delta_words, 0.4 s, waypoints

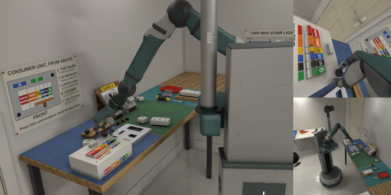R -215 504 1087, -1 98 18, -100 -1 -4, 21, tips 15 22 124, 15 72 126, 7 44 74. Base. Camera 586, -2 31 95, 100 6 0

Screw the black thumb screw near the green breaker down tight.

R right 1 down 1 near 4 tipaway 19 ccw 21 tipleft 4 close 5t500505500i500495500m500500500 B500500500
